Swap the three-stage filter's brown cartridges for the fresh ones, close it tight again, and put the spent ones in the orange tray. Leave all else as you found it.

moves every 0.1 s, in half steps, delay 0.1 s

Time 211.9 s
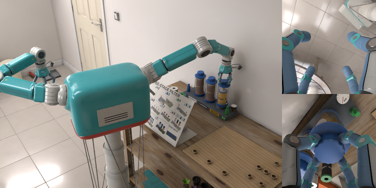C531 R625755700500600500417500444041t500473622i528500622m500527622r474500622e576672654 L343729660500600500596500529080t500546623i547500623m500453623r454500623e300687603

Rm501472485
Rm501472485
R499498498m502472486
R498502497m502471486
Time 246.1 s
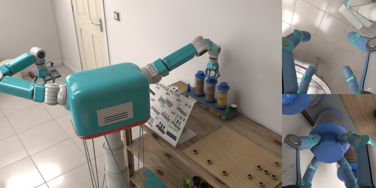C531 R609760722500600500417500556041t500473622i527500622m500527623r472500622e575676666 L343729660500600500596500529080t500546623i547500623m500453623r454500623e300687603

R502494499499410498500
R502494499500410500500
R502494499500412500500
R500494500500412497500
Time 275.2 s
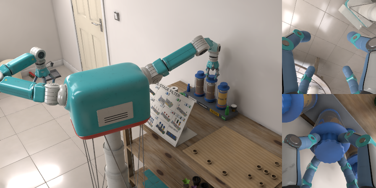C531 R609758722500600500430500572042t500473623i528500622m500528622r473500623e574675665 L343729660500600500596500529080t500546623i547500623m500453623r454500623e300687603

R502496499499392498500t500522490i470500485m500471485r530500484
R499496498499392498500t500521490r529500485
R499496498500394500500i472500486m500472486
R500496497500394500500t500520491r528500486
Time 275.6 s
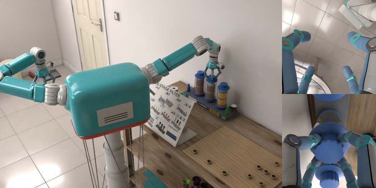C531 R609758722500600500400500499041t500473622i528500622m500528622r473500622e574675665 L343729660500600500596500529080t500546623i547500623m500453623r454500623e300687603

R502496499499392498500i472500487m500473487
R502492499499416498500
R500488500500460500500
R499488498i473500487r527500487
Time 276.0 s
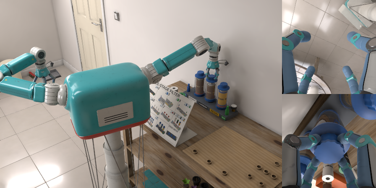C531 R609757722500600499417500444041t500473622i528500622m500528622r473500622e575675665 L343729660500600500596500529080t500546623i547500623m500453623r454500623e300687603

hold
R502494499
hold
R499494498
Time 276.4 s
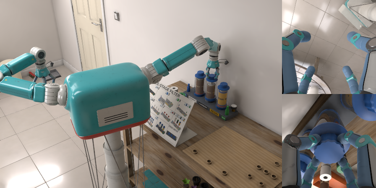C531 R610756722500600500417500444041t500473622i528500622m500528622r473500622e574675665 L343729660500600500596500529080t500546623i547500623m500453623r454500623e300687603

hold
hold
hold
R502480499
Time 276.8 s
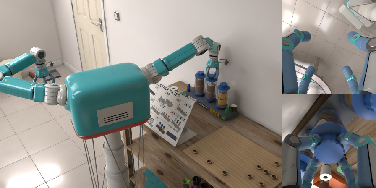C531 R609756722500600500417500444041t500473622i528500622m500528622r473500622e574674665 L343729660500600500596500529080t500546623i547500623m500453623r454500623e300687603

R502460499
R499434498
R499412498
R500398497
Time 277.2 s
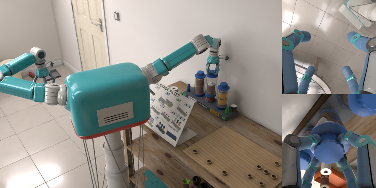C531 R609743722500600500417500444041t500473622i528500622m500528622r473500622e574670662 L343729660500600500596500529080t500546623i547500623m500453623r454500623e300687603

R499394498
R499396498
R496402495
R481420479
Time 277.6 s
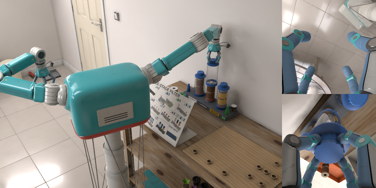C531 R609722722500600500417500444041t500473622i528500622m500528622r473500622e572666659 L343729660500600500596500529080t500546623i547500623m500453623r454500623e300687603

R465444461
R453482448e486460433
R448516442t500519492m500474487
R452548446
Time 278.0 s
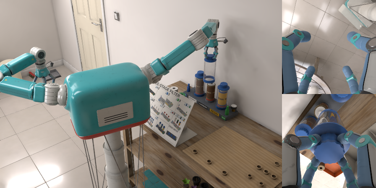C531 R600717712501600500417501444041t500473622i528500622m500528622r473500622e569658646 L343729660500600500596500529080t500546623i547500623m500453623r454500623e300687603

R456570453
R461580459
R466584465
R474588469
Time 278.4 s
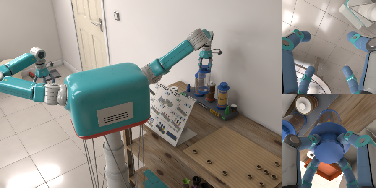C531 R591735702500600500417500444041t500473623i528500622m500528622r473500622e567655639 L343729660500600500596500529080t500546623i547500623m500453623r454500623e300687603

R479592476
R483594481
R485592484e517522525
R489588488e519528531
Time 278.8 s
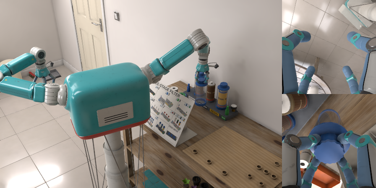C531 R587756698500600500417500444041t500473623i528500622m500528622r473500622e569658643 L343729660500600500596500529080t500546623i547500623m500453623r454500623e300687603

R494578492
R499558496
R499538498t500515494i479499491m500480491r520499491
R500516500502498499500t500505499i493500498m500493498r507500498
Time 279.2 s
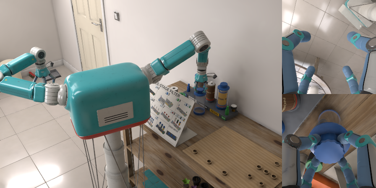C531 R586770697500600500417500444042t500473623i528500622m500528622r473500622e572663650 L343729660500600500596500529080t500546623i547500623m500453623r454500623e300687603

Rt500499500i501500500m500501500r499500500
Rt500498500i502500500m500502500r498500500
Rt500497499i503500500m500503500r497500500
Rt500496500i504500500m500504500r496500500
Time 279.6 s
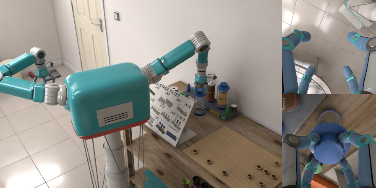C531 R586771697500600500418500443047t500470623i530500622m500531622r470500622e572663650 L343729660500600500596500529080t500546623i547500623m500453623r454500623e300687603

Rt500494500i506500500m500506500r494500500
Rm500505501
hold
R500496500t500500501i500500501m500500501r499500501
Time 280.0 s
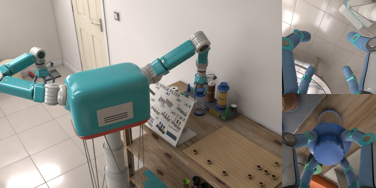C531 R586771697500600500418500443058t500464623i536500623m500536623r465500623e572663650 L343729660500600500596500529080t500546623i547500623m500453623r454500623e300687603

R499488498
R500476497m500499500
R500464497
R505458504t500506500i495500500m500495500r505500500
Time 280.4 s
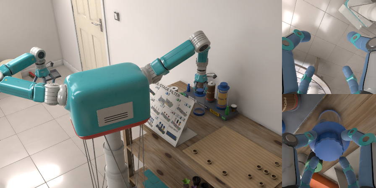C531 R586766697500600500417500444057t500465624i535500623m500535623r464500623e571661648 L343729660500600500596500529080t500546623i547500623m500453623r454500623e300687603

R521464521500508500500t500513500i487500500m500488500r513500500
R540472543500516500500i487500500m500488500r513500500
R556480560498520501500i494500500m500494500r506500500
R565484569498520501500t500502499i498500499m500497499r503500499
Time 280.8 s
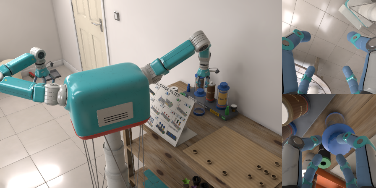C531 R594760705500600500412500452034t500477624i524500624m500525623r476500624e572663651 L343729660500600500596499529080t500546623i547500623m500453623r454500623e300687603

R566488570500520500500t500501500i498500500m500497500r503500500
R562492566502520499500i498500500
R550494552502520499500i498500500r502500500
R538496537502518499500
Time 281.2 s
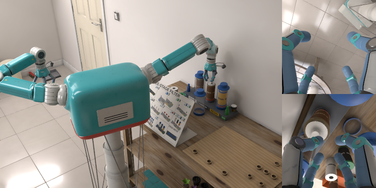C531 R607759719500600500406500466031t500478624i522500623m500522623r478500624e575673663 L343729660500600500596500529080t500546623i547500623m500453623r454500623e300687603

R521496517
R505498504500502500500
hold
hold
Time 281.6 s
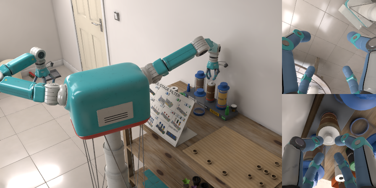C531 R609759722500600500405500470030t500478624i522500623m500522623r478500623e575676665 L343729660500600500596500529080t500546623i547500623m500453623r454500623e300687603

R502518499
R502538499
R500538500
R500528500t500505500i495500500m500495500r505500500
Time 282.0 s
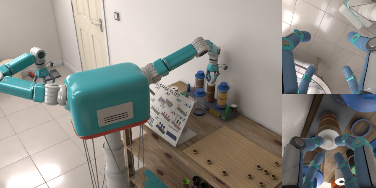C531 R609765722500600500405500470030t500478624i522500623m500522623r478500623e575678667 L343729660500600500596500529080t500546623i547500623m500453623r454500623e300687603

R499520498t500506500m500494500
R502512499t500506500i494500500m500494500r505500500
R502506499t500506500i494500500m500494500r506500500
Ri494500500m500495500r506500500
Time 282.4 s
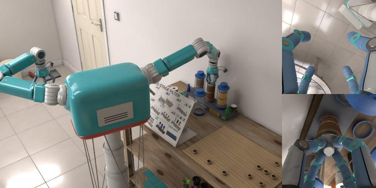C531 R609768722500600500405500470017t500485624i516500624m500516624r484500624e575680668 L343729660500600500596500529080t500546623i547500623m500453623r454500623e300687603

Rt500505498i494500497m500493497r507500497
Rt500512493i485500491m500483490r516500491
Rt500516490i480500487m500478486r521500486
Rt500513492i483500490m500481489r517500489
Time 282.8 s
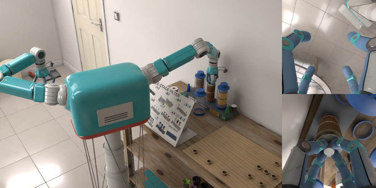C531 R609769722500600500405500470012t500488623i513500622m500513623r487500623e575680668 L343729660500600500596500529080t500546623i547500623m500453623r454500623e300687603

R499494498t500514491i481500488m500479487r520500488
R499476498t500516490i479500486m500477485r521500486
R496458498t500518489i477500484m500475483r524500484
R474456495t500519488i475500483m500473481r526500482
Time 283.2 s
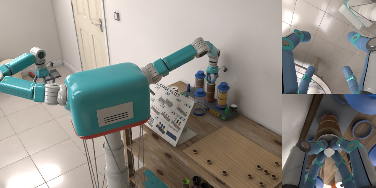C531 R609764722500600500405500470012t500488623i512500622m500513623r487500622e575677667 L343729660500600500596500529080t500546623i547500623m500453623r454500623e300687603

R447462493t500519487i474500482m500472480r526500481
R422470489e497464460
R409482486e497470462
R405500487t500520487i473500481m500471479r527500480
